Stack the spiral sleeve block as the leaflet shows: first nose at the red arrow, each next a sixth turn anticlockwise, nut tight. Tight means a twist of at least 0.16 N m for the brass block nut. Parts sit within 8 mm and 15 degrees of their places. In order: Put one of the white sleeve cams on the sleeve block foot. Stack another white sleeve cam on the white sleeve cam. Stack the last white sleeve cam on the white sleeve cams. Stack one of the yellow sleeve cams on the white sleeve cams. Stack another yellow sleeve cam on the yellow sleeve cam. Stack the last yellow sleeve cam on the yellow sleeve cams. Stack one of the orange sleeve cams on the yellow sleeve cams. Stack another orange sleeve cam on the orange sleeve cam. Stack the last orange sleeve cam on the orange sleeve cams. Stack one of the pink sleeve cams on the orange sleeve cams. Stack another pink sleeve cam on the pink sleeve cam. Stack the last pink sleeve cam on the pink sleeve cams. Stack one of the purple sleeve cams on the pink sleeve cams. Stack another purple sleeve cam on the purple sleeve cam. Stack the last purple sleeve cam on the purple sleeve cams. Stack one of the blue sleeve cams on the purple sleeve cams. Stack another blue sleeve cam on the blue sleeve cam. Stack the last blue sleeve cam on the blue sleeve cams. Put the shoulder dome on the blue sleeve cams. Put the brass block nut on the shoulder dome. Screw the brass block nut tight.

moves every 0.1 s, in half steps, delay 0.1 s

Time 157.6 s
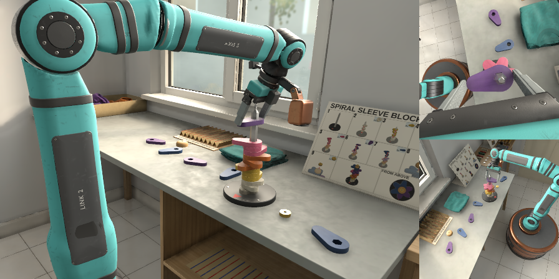C516 R532558488470590530571500570100

R497562499
R497536499
hold
hold
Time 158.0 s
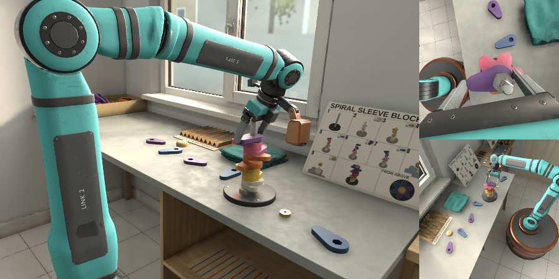C516 R532568488470590530571500570100

hold
R497502499500502500510
hold
hold
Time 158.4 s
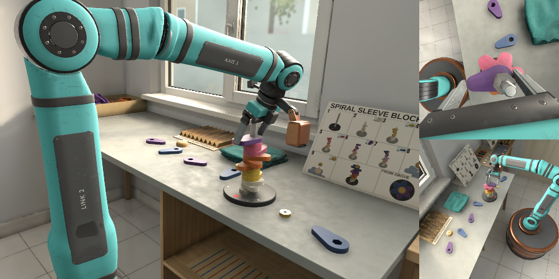C516 R532569488470590531571500570110

hold
R500492500
R504472498500498500500
R502446499499496498500
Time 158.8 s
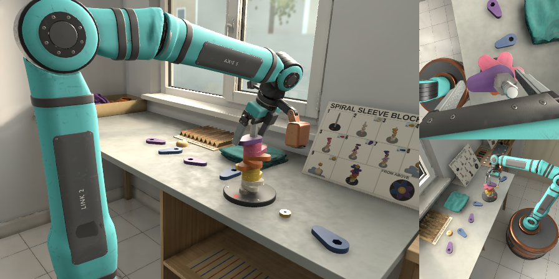C516 R532569488470590531572500570110

R491410508499488498500
R471384523497480499500
R445376545497468497500
R426386567497458497462
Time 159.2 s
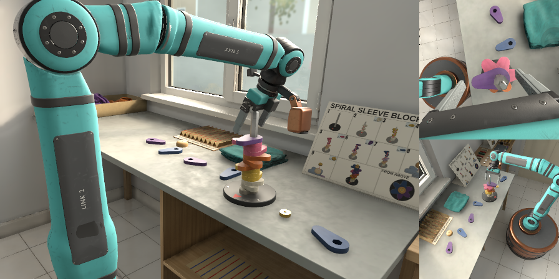C516 R530555491469591528567500575110

R408412590499442498500
R400442606500428500500
R398476618500416500500
R399502624501410502500
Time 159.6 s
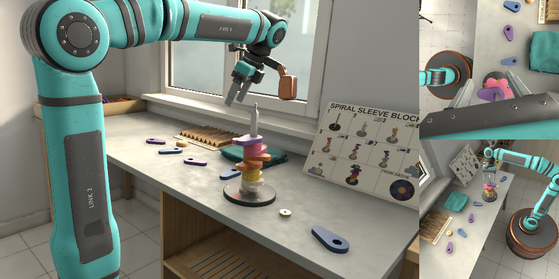C516 R516541505464592516540500592072

R402522627501406502500
R406534630502404504500
R408542629502404504500
R409548628500404504500
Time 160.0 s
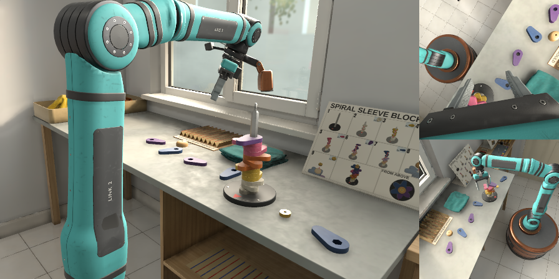C516 R503543523461592498495500600072

R411550628500406504500
R413552627499406503500
R415552626499406503500
R415552626499406503500
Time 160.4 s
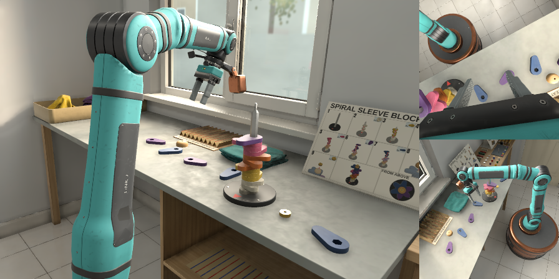C516 R489551543466591477445500584072

R417552625499406503500
R417552625499406503500
R417552625499406503500
R417552625499406503500
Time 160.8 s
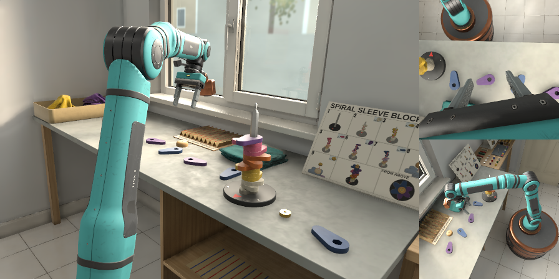C516 R474561567484591461407500538072

R417552625498406501500
R417554625500404500500
R417556625500404500500
R416556628500404500500
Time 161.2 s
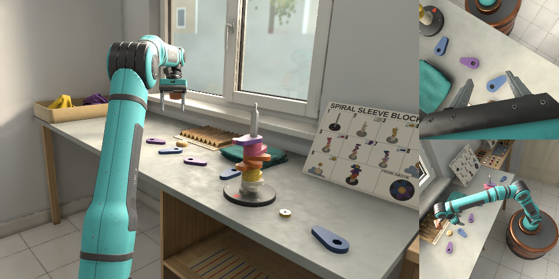C516 R461570588507590457401500485072

R416560628500404500500
R418564627501404502500
R419572624501406502500
R424580618501410502500
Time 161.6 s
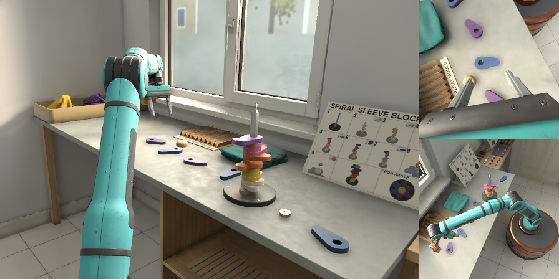C516 R449579606525590465419500441072

R432594601503422501500
R448602581503438501500
R466596552503460501500
R481578528500478500500
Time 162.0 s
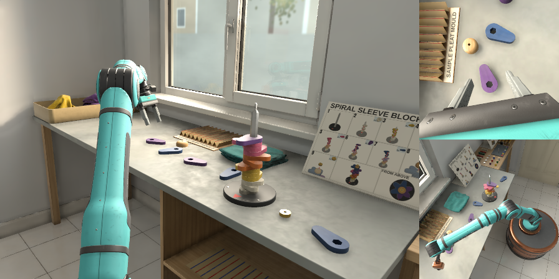C516 R438594624537590480454499411072

R493548509
R498522501
hold
hold
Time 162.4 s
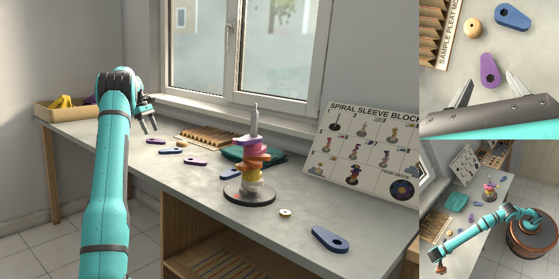C516 R435604628539590483463499407072

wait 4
R503494497
hold
hold
hold
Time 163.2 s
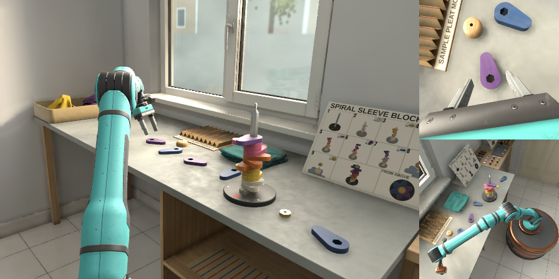C516 R436604628539590483462499407072

hold
R499516498
R498534496
R499550498
R501550497
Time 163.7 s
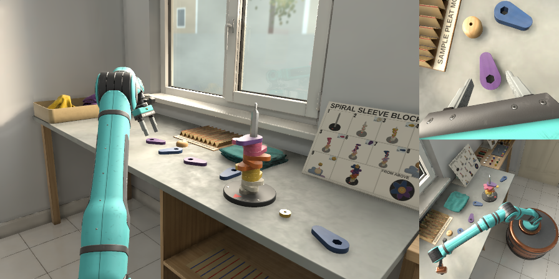C516 R436606628539590483462499407072

R501538497
R501526497503502501477
hold
hold
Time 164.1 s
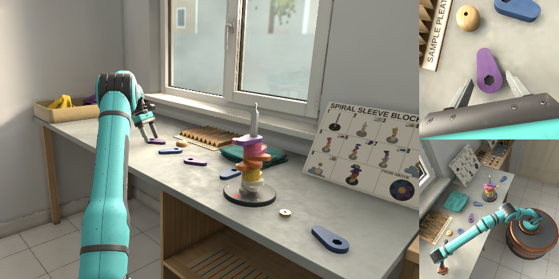C516 R436614628539590483462499407063

R499502498500500500500
R499498498
R499484498500500500494
R502462495
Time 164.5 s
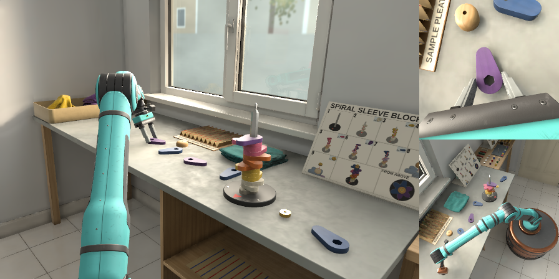C516 R436614628539591483462500408055

R513428479500502500500
R526402460500506500500
R548390434500512500500
R565392409500518500500
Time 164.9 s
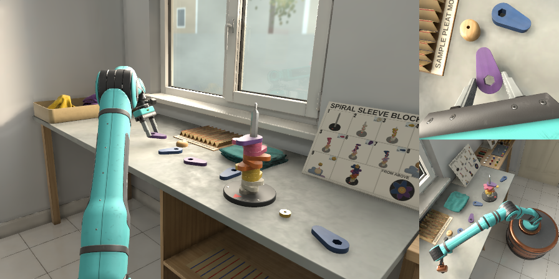C516 R439602623538591482459500409055

R579400390499522498500
R586408380499524498500
R589414377499524498500
R590418376500524500500
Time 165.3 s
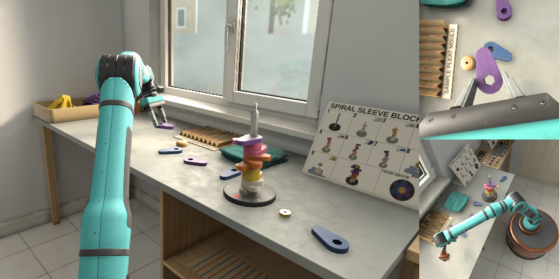C516 R452587605536590478448500414055

R591420373500524500500
R591422372500524500500
R591424372499524498500
R591426373499526498500
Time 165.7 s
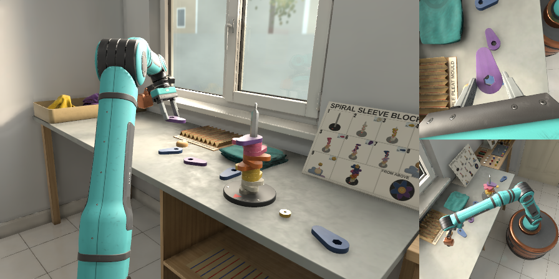C516 R467575585533591473437500422055

R591426373497526499500
R593426373498526501500
R593424373500524500500
R592424371500524500500
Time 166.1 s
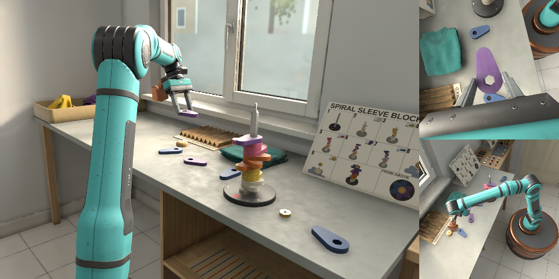C516 R480565567529590469428499431055

R591424372499524498500
R591426372499524498500
R591426373499524498500
R593426373499524498500
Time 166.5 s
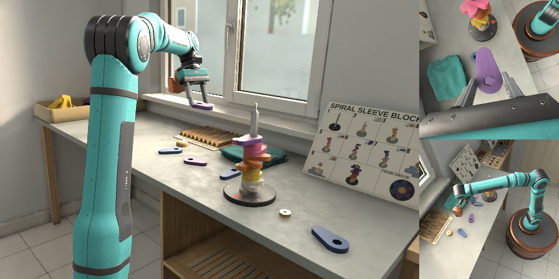C516 R495553547525590465419500441055

R593426373499524498500
R593428373499524498500
R593430373500524500500
R594432370498526501500
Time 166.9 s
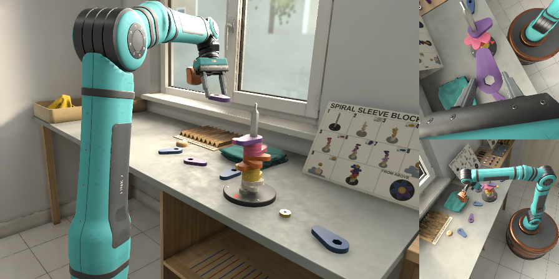C516 R510542527520590462412500453055

R596438369500526500500
R596446369499524498500
R593464373499522498500
R586486382500520500500
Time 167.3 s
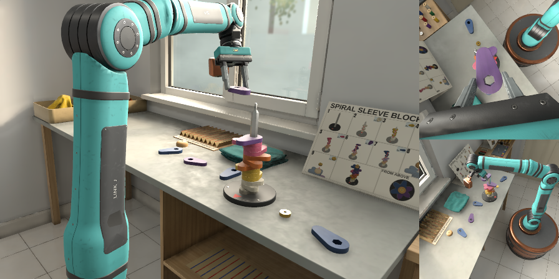C516 R525532506514591460406500466055

R567510408500516500500
R546528439500512500500
R523526468
hold
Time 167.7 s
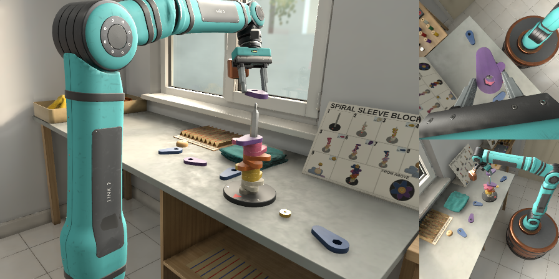C516 R536535492510591459403499475055

hold
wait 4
R499500498
hold
hold
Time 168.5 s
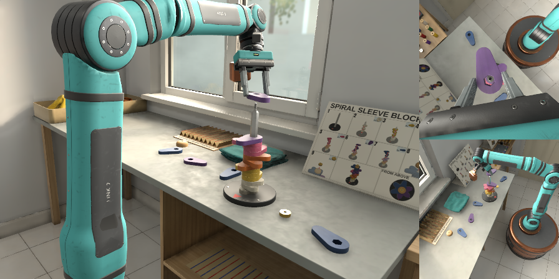C516 R537536491510591459403499475055

hold
hold
R497520499
R499542498500502500500
R499558498
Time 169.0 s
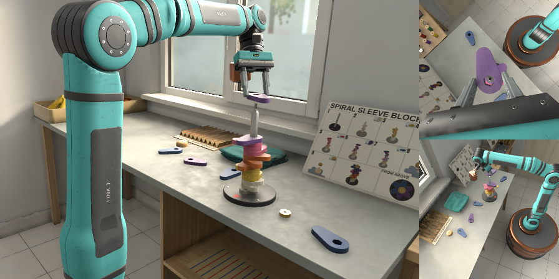C516 R537536491510591459403499475055

R499556498
R499548498
R497542499
R499550498
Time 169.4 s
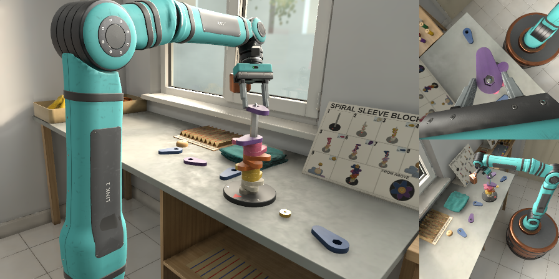C516 R537546491510590458403499476055

R499562498
R497576499
R497580499
R497568499502500499500
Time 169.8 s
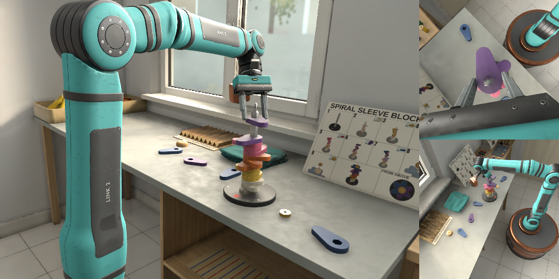C516 R537557491510590458403499476055

R497550499
R497526499
hold
hold
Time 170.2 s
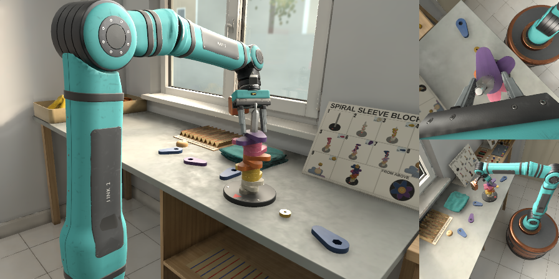C516 R537565491510591459403500476055

hold
R499502498500500500518
hold
hold
R499496498
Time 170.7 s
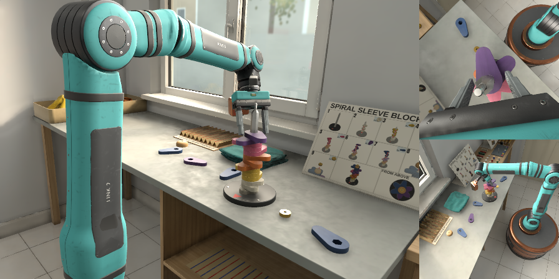C516 R537566491510590459403500476073

R496486506
R492470523500498500500
R478468551500490500500
R458482585500480500500
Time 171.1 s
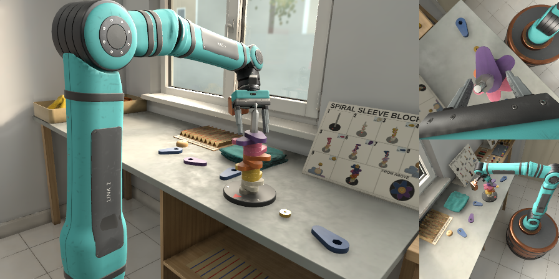C516 R536564492510591459403500476073

R436510608500468500500
R420536622500462500500
R410554624500458500500
R404564622500456500500
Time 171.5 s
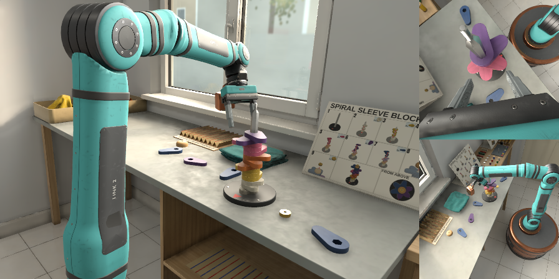C516 R527565510517590461409500460073

R402570621501454502500
R402570621503454501500
R404570620503454501500
R404570620503454501500
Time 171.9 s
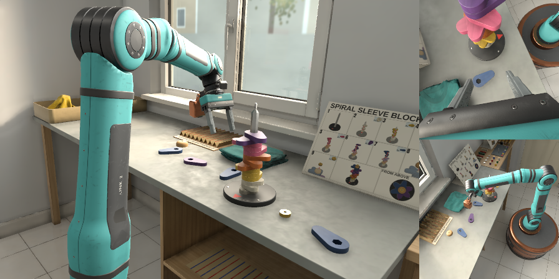C516 R511576530526590466422500438073

R403572618501454502500
R403574618501454502500
R409580611501456502500
R419584600503462501500
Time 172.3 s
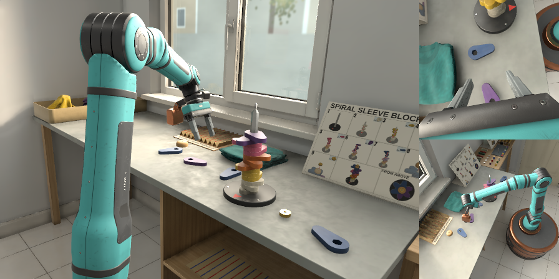C516 R498586547533590473437499422073

R437584577503470501500
R460576548503480501500
R480558524
R494534507
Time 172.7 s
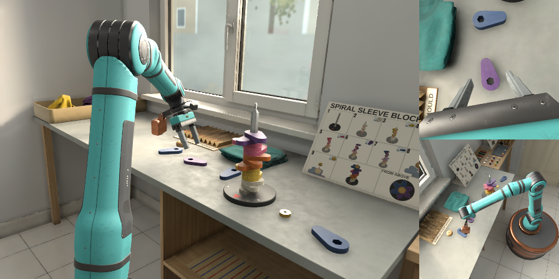C516 R486600561537590479453499412073

hold
hold
hold
hold
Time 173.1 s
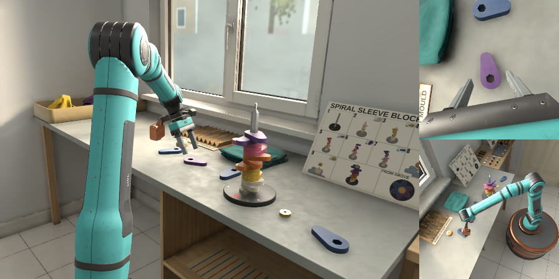C516 R486604562537591481454500411073

R499516498
R499536498
R499550498
R499550498
R498540496
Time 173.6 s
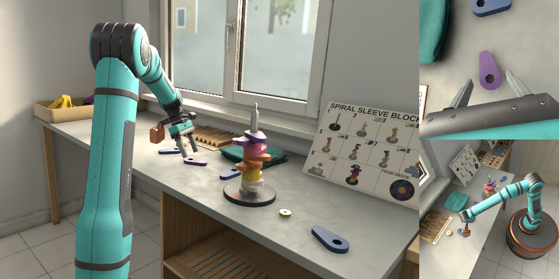C516 R486610563537591481454500411073

R500526496500500500476
R501512497
hold
hold
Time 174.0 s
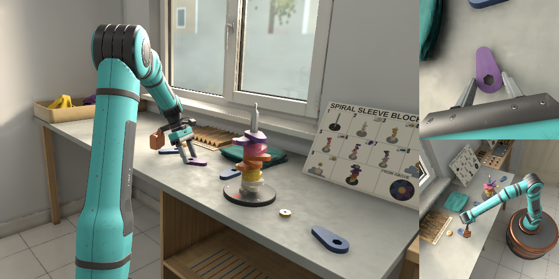C516 R486614562537591480454500411055

R499498498
R499484498
R503464497
R511430484500498500500
R522400471
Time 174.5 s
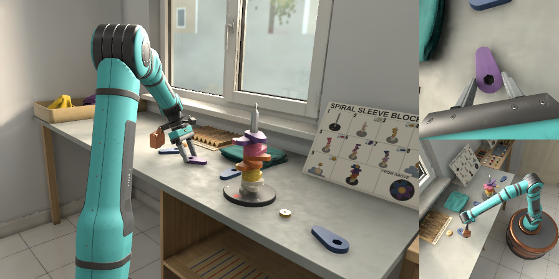C516 R486612562537591480455500411055

R539380448500496500500
R552370430499494498500
R564370416499492498500
R569370407499492498500
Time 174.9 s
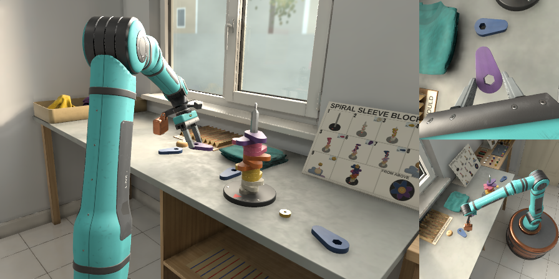C516 R493591553538591482458500409055

R573372406499492498500
R574374403499490498500
R574376405499490498500
R575376402499492498500
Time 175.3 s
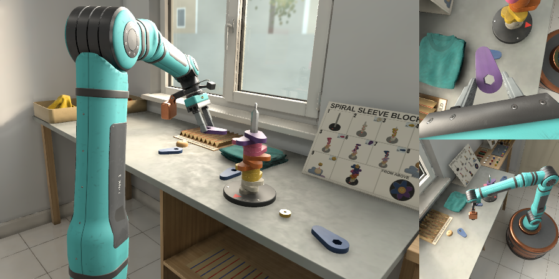C516 R504573540539591484462500408055

R575376402499492498500
R575376400498492496500
R573378401498492496500
R575380400499492498500
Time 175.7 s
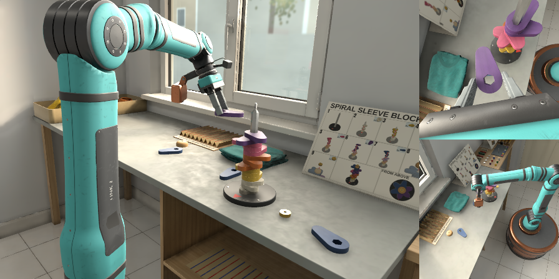C516 R517551522541590486467500406055

R577386395499492498500
R577396391500492500500
R573422381500492500500
R568454384
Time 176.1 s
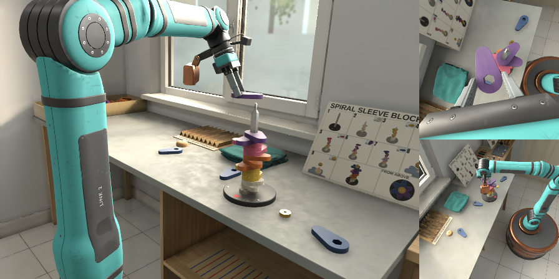C516 R530535505541590488472500404055

R552492404500498500500
R536518432
R519522463500500500500
hold
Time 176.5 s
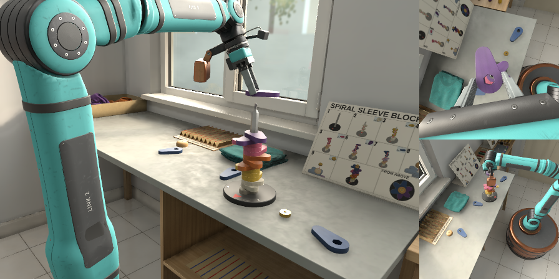C516 R537535492541590488473500404055

hold
hold
hold
R497524499500502500500
R497546499
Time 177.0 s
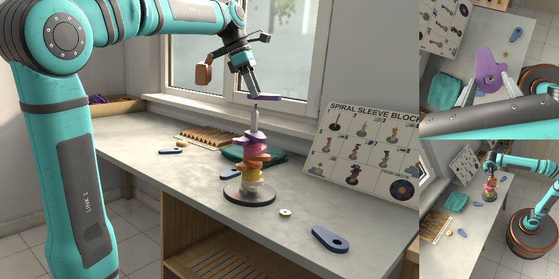C516 R537536492541591488473500404055

R497560499
R497556499
R497548499
R497542499
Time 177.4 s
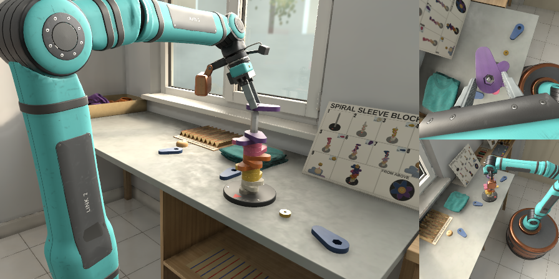C516 R537546492541590488472500404055

R499544498
R499550498
R497560499
R497562499
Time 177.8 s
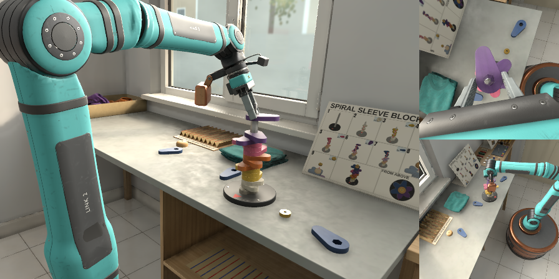C516 R537553492541590488472500404055

R497554499
R497540499
hold
hold
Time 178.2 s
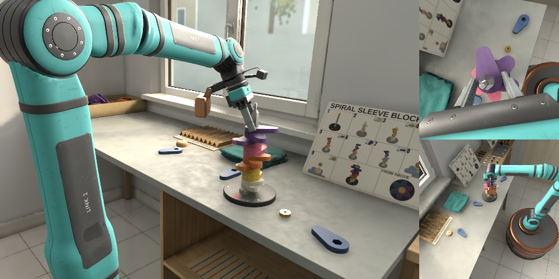C516 R537562492541590488472500404055

hold
R497502499501502502518
hold
R499500498
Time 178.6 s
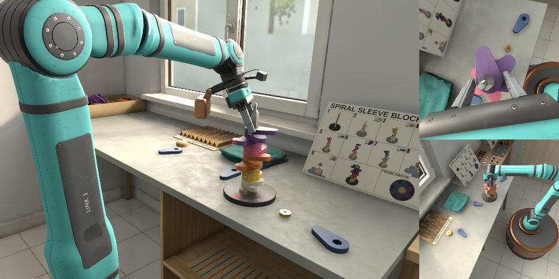C516 R537562492541591488472500404072

R499496498500500500500
R497492499
R482478503
R462462514500498500500
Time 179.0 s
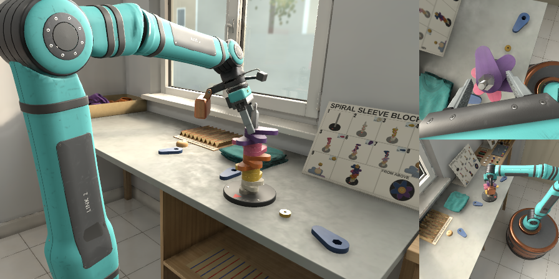C516 R537562492540591488472500404073

R432466545501492502500
R408484579502484504500
R398512612501476506500
R398532631501474508500
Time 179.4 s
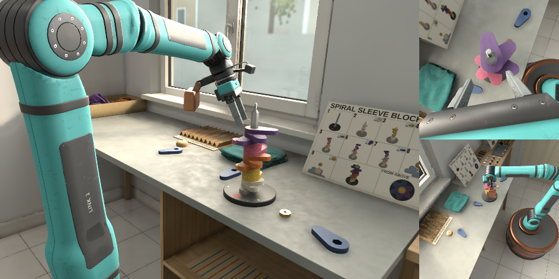C516 R524558502540591491478500402073

R402546640501472508500
R406554645502470510500
R408556646502470510500
R409558648502470510500
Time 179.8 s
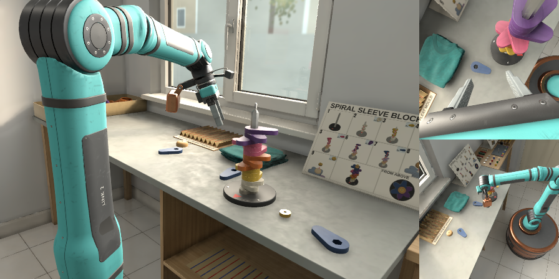C516 R509566525537593497494499400073

R409558648501470508500
R412558649501470508500
R411558647499470509500
R411558647499470509500
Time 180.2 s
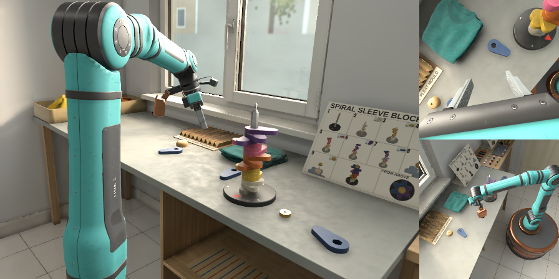C516 R497574546533594502508499400073

R411560647499468509500
R413560646501468508500
R415562646499470509500
R415566641499472509500
